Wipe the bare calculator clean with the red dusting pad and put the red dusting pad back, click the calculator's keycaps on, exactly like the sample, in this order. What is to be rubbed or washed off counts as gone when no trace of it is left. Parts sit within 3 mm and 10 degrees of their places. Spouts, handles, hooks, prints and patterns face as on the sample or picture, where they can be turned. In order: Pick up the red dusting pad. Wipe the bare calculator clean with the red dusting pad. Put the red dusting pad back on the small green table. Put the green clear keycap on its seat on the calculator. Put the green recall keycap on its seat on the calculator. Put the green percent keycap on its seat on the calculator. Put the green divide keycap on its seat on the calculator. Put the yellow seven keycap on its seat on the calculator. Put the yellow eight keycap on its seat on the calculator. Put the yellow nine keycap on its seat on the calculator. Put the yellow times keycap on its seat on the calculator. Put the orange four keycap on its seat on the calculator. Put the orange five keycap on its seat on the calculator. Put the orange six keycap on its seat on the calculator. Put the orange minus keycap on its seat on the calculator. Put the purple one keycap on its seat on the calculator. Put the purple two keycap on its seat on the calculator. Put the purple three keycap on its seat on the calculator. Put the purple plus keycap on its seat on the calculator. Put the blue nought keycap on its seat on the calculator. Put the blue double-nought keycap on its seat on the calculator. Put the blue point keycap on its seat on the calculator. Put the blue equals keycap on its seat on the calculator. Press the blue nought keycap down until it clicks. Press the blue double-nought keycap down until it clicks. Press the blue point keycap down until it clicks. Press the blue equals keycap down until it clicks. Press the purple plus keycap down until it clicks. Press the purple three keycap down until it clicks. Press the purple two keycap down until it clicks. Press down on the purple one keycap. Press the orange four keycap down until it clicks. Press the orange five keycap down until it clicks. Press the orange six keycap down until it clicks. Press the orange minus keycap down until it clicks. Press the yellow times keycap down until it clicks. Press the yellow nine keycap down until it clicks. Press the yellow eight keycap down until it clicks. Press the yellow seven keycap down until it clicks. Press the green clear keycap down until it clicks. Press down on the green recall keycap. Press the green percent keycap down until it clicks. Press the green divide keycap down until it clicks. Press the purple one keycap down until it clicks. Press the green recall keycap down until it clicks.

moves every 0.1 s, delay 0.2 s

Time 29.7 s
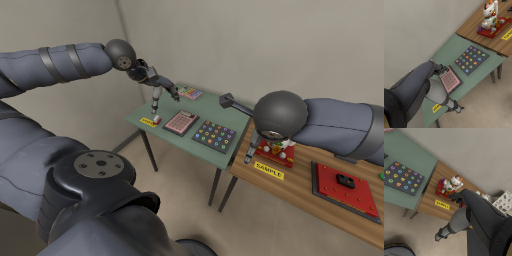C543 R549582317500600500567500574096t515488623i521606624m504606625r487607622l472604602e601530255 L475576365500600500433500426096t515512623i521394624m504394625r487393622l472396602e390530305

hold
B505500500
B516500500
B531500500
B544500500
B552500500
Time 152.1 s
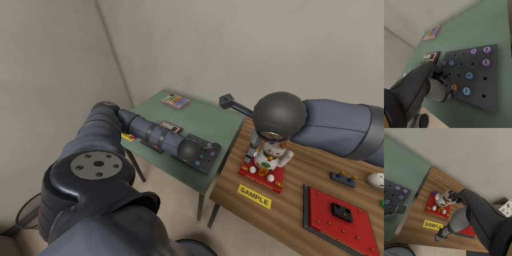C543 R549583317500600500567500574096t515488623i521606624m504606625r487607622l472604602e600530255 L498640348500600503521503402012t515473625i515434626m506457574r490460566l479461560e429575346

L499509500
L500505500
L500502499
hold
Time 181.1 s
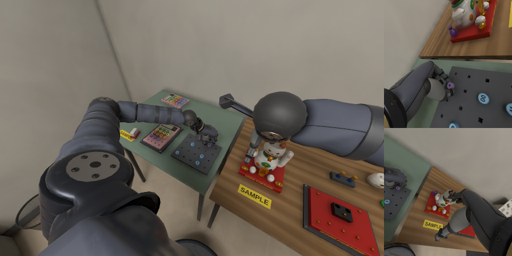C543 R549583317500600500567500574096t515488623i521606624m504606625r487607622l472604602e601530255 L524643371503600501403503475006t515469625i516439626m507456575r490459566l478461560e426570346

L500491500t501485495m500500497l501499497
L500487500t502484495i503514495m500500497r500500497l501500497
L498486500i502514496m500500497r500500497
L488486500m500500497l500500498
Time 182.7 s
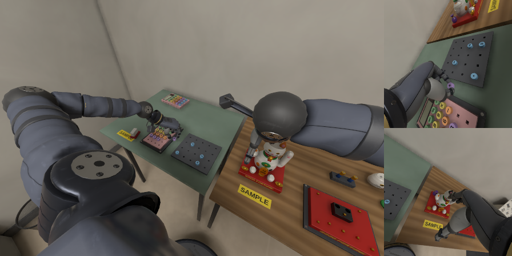C543 R549583317500600500567500574096t515488623i521606624m504606625r487607622l472604602e601530255 L471635375503600501403503475005t515468624i516440626m507455563r490458556l478458551e396548322

L480508501
L490509501
L496509500
L499506500
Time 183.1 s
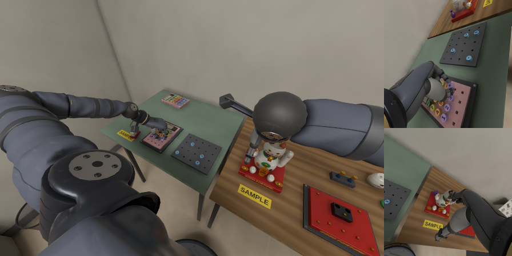C543 R549583317500600500567500574096t515488623i521606624m504606625r487607622l472604602e601530255 L459637376503600501403503475005t515468624i516440626m507455562r490458556l478458551e394547320

hold
hold
hold
hold
L502500500
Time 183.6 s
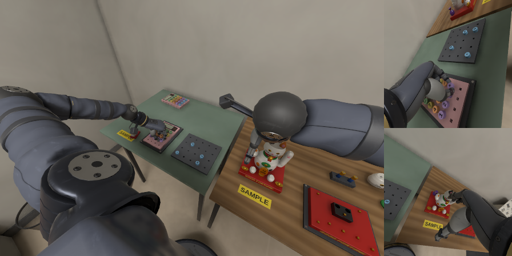C543 R549583317500600500567500574096t515488623i521606624m504606625r487607622l472604602e601530255 L458639376502600501403503475005t515468624i516440626m507455562r490458556l478458551e395548320

L502501501
L502503501
L501505500
hold
hold
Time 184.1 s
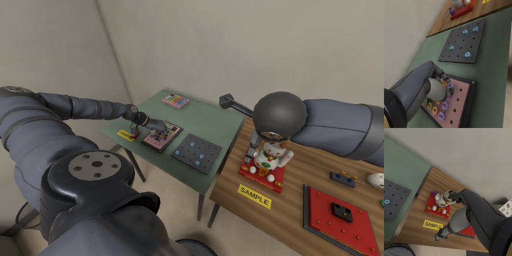C543 R549583317500600500567500574096t515488623i521606624m504606625r487607622l472604602e601530255 L459640377502600501403503475005t515468624i516440626m507455562r490458556l478458551e395548321

hold
L500501500t500492498i501507498
L500502500t500499500i500501500
Lt500501500i500498500
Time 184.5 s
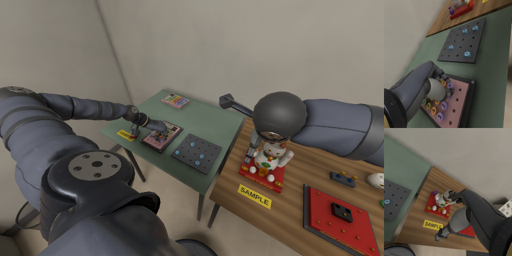C543 R549583317500600500567500574096t515488623i521606624m504606625r487607622l472604602e601530255 L459641377502600501403503475005t515468624i516440626m507455562r490458556l478458551e395549321

Lt500503500i499497500
L500496500t500504500i499496500
L501491499500498500500t500505500i499495500m500500502r500501502l500501501
L505489499500489500500t500502500m500503504r500502506l501503503
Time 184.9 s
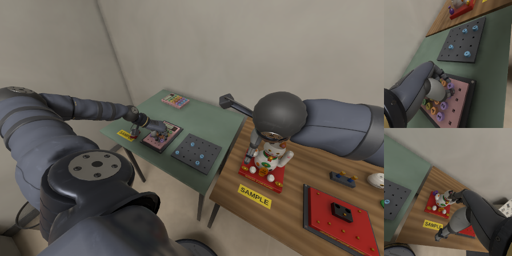C543 R549583317500600500567500574096t515488623i521606624m504606625r487607622l472604602e601530255 L459641377502600501403503475009t515471625i515438626m507455562r490458556l478458551e395548321

L510490498500479500500m500501505r500501505l500501504
L513493498500480500500m499501508r500501503l500501503e500488498
L513497499500485500500t500499500r500500502l500500506
L513500499500488500500r500500502
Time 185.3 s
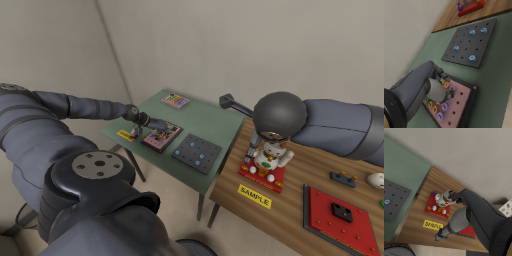C543 R549583317500600500567500574096t515488623i521606624m504606625r487607622l472604602e601530255 L462637376502600502410502456013t515474625i515433626m507457567r490459561l478460554e395544319

L513501498500489500500m500500502r500500502e508490509
L513500498500490499500m500500502r500500502e507493508
L515499497500489499500m500500502r500500502e502504504
L517499497500486500500r500500502e499514502
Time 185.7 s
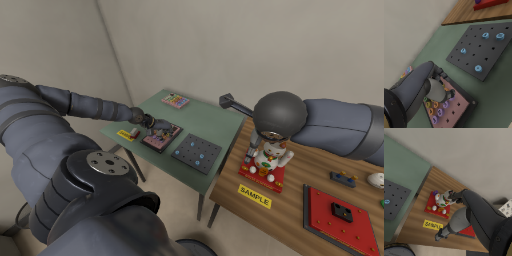C543 R549583317500600500567500574096t515488623i521606624m504606625r487607622l472604602e601530255 L468637375502600502419502441013t515473625i515433626m506457572r490460563l478461559e398541323

L519499499500484500500r500500502e500517504
L520500499500483500500
L525500498500479500500
L531500497501474500500
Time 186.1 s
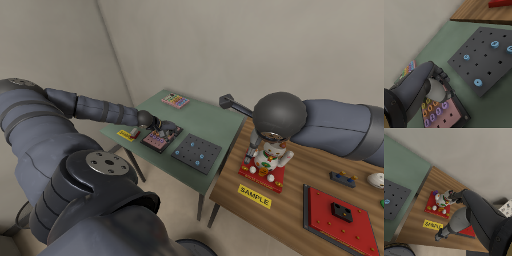C543 R549583317500600500567500574096t515488623i521606624m504606625r487607622l472604602e601530255 L475637374502600502433502425013t515473625i515433626m506457574r490460565l478460559e398548325

L534499497501471500500
L535499497500471500500
L532500496500471500500
L529500496500471500500
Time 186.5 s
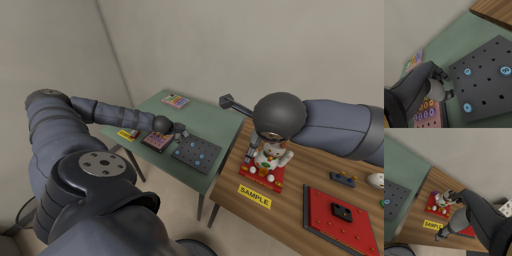C543 R549583317500600500567500574096t515488623i521606624m504606625r487607622l472604602e601530255 L489637373501600503467503406013t515473625i515433626m506457574r490460566l478460559e408561335

L522504497500471501500
L514508498500472501500
L507510499500481501500
L502511500500491501500
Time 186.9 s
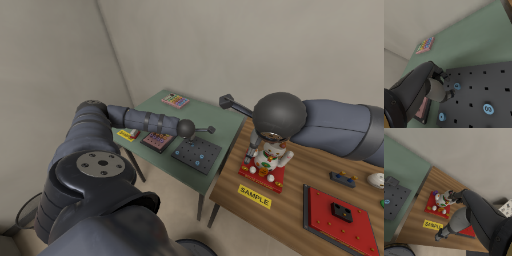C543 R549583317500600500567500574096t515488623i521606624m504606625r487607622l472604602e601530255 L500638372500600503511503401013t515473625i515433626m506457574r490460566l478460559e425575344

L500511500
L499509500
L500506499
L500502500
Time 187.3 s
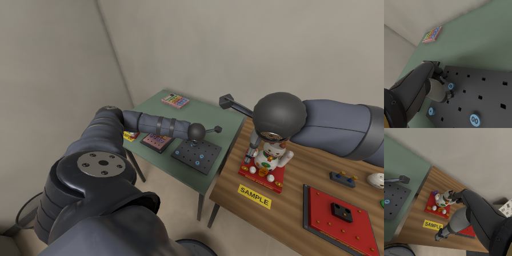C543 R549583317500600500567500574096t515488623i521606624m504606625r487607622l472604602e601530255 L502643372499600503524503403013t515473625i515433626m506457574r490460566l478460559e429579345

hold
hold
L499500500500499500500t501496500i501506500
Lt500494500i501508500
L500500499i501508500
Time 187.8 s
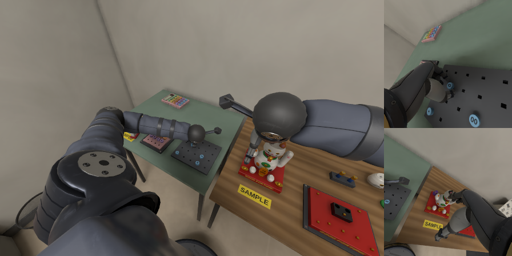C543 R549583317500600500567500574096t515488623i521606624m504606625r487607622l472604602e601530255 L501644372499600503524503403013t515473625i515433626m506457574r490460566l478460559e429579345

Lt500495500i501508500
Lt500496499i501506498
L500500500t501491497i502511496m500500498r500500498l501500498
L500496500t501486495i502516494m500500497r500500497
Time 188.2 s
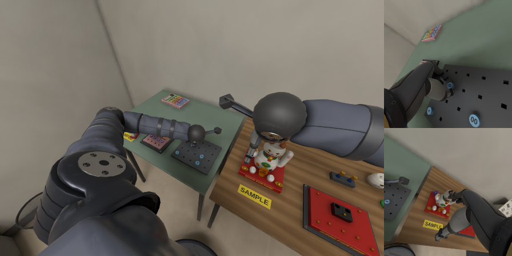C543 R549583317500600500567500574096t515488623i521606624m504606625r487607622l472604602e601530255 L501643372499600503525503403006t515469625i515439627m506457574r490460566l478460559e429579345

L500491499t501485495i502516494l501500497
L500487499t502484495m500500497r500500497
L499486500500501500500m500500497r500500497l500500498
L493487501500507500500m500500497l500500498
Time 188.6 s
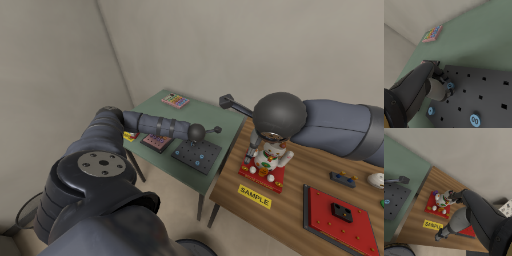C543 R549583317500600500567500574096t515488623i521606624m504606625r487607622l472604602e601530255 L501641372499600503524503403004t515468624i516441626m506457571r490460563l479460557e428578345

L486488502500515500500m500500497r500500497l500499498
L478492503500518500500
L472497504500518499500m500500497r500499497l500499498
L471500504500518499500
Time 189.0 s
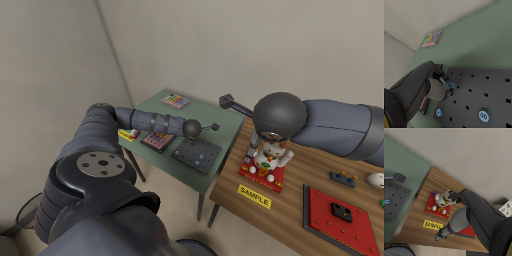C543 R549583317500600500567500574096t515488623i521606624m504606625r487607622l472604602e601530255 L497636372499600503509503400005t515468624i516441626m506456568r491460560l479460554e418570341

L471500504500519500500m500500497l500499498
L471500504500519500500m500500497r499499498l500499498
L471500504500518500500
L471499504500518500500
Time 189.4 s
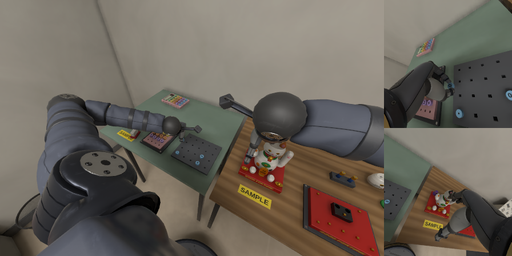C543 R549583317500600500567500574096t515488623i521606624m504606625r487607622l472604602e601530255 L484635374500600503481503402005t515468624i516441626m506456565r491459557l478459552e404556332

L471500504500518500500m500499499r500498499
L471500504499518499500e488478481
L471500504499518499500
L471500504500519500500
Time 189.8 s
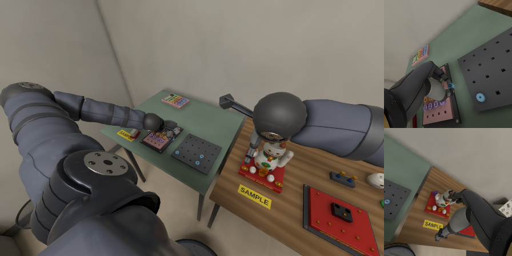C543 R549583317500600500567500574096t515488623i521606624m504606625r487607622l472604602e601530255 L471636376500600503455503411005t515468624i516441626m506456563r490457556l478458551e397544323

L472500503500518500500
L480499503500513499500
L487499503501508500500
L489499503501506500500
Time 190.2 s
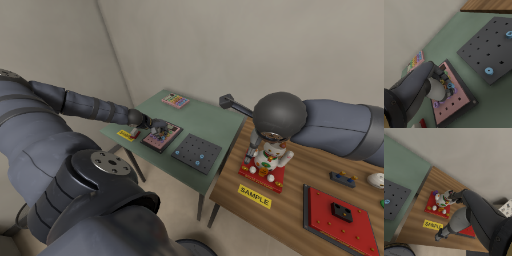C543 R549583317500600500567500574096t515488623i521606624m504606625r487607622l472604602e601530255 L459635378502600502433503426005t515468624i516441626m506455562r490457556l478458551e399532321

L491499502500506500500e531471519
L492500501500506500500
L491501501500507500500
L482501502500512500500
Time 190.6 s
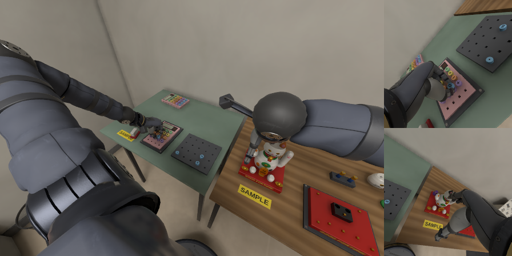C543 R549583317500600500567500574096t515488623i521606624m504606625r487607622l472604602e601530255 L454635379502600503426503433005t515468624i516441626m506455562r490457556l478458551e409521327

L474501502499516500500
L473501503499518500500
L475501503500518500500
L481504502500518500500
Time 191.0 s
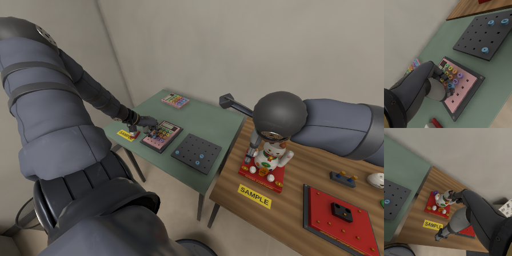C543 R549583317500600500567500574096t515488623i521606624m504606625r487607622l472604602e601530255 L445635380502600502414503449005t515468624i516441626m506455562r490457556l478458551e419519334

L488508501499517500500
L494509500500512501500
L498508500500505501500
L500504500
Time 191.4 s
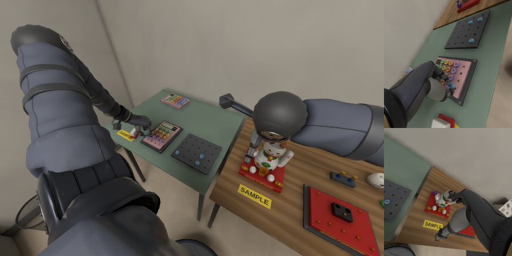C543 R549583317500600500567500574096t515488623i521606624m504606625r487607622l472604602e601530255 L438637381503600501404503473005t515468624i516441626m506455562r490457556l478458551e420524337

L500502500500500500500
hold
hold
hold
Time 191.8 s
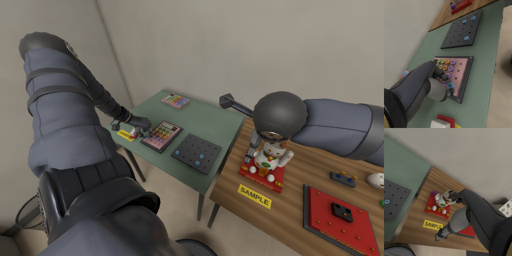C543 R549583317500600500567500574096t515488623i521606624m504606625r487607622l472604602e601530255 L438639381502600501403502476005t515468624i516441626m506455562r490457556l478458551e419525338

L501500500500498500500
L502501500500496500500
L502503500
L501504500
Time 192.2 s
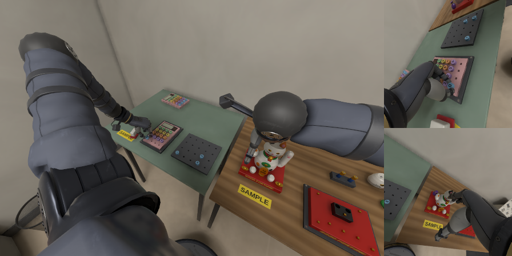C543 R549583317500600500567500574096t515488623i521606624m504606625r487607622l472604602e601530255 L438640381502600501404502473005t515468624i516441626m506455562r490457556l478458551e419525337

L500503500
hold
L500500500
hold
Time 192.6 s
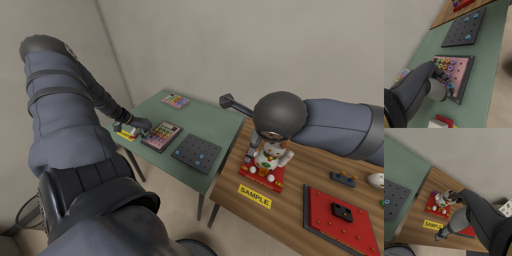C543 R549583317500600500567500574096t515488623i521606624m504606625r487607622l472604602e601530255 L439641381502600501404502472005t515468624i516441626m506455562r490457556l478458551e419526338

Lt501488496i502512496
L500501500t501496499i501504499
L500502500t500501500i500499500
Lt500502500i500498500
L500499500t500503500i499497500
L500495500t500504500i499496500
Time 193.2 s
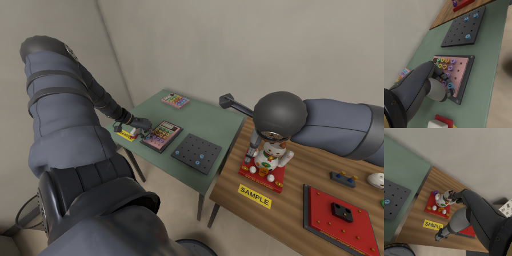C543 R549583317500600500567500574096t515488623i521606624m504606625r487607622l472604602e601530255 L439641381502600501404502472007t515470625i516439626m506455562r490457556l478458551e418527338

L501491499t500504500i499494500m500501505r500502504l501502502
L509489496t500501500i500496500m500501504l501503503
L519490492m500501508r500502507l500501504
L533494487500501500500m500500505r500500504l500501503
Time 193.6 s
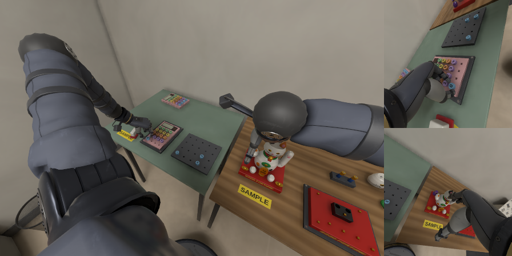C543 R549583317500600500567500574096t515488623i521606624m504606625r487607622l472604602e601530255 L439639381502600501404502472014t515474625i515434626m507456565r490458557l479459552e420524337

L546497482i500501499m500500503r500500503
L550499480m500500502r500500502l500500502
L551500480m500500502r500500502l500500502
L551500480500501499500r500500502
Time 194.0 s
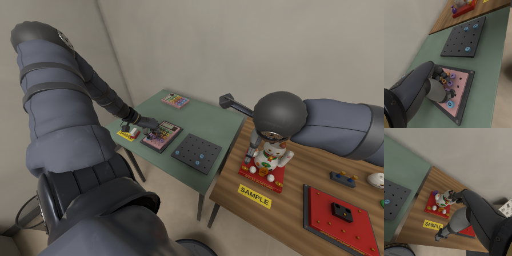C543 R549583317500600500567500574096t515488623i521606624m504606625r487607622l472604602e601530255 L455637375502600501404502473013t515473625i515434626m507456570r490459562l479461556e421519336

L550499480m500500502r500500502l500500502
L550500480500501500500m500500502
L550500480r500501501l501500502
L551500480r500501501
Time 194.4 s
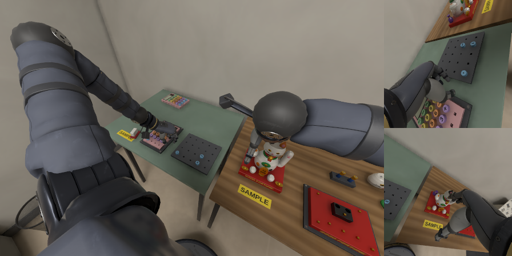C543 R549583317500600500567500574096t515488623i521606624m504606625r487607622l472604602e601530255 L478637366502600501403502474013t515473625i515434625m507457573r490459565l478461558e420523337

L550500481500501499500
L547499482
L542500484
L531503488
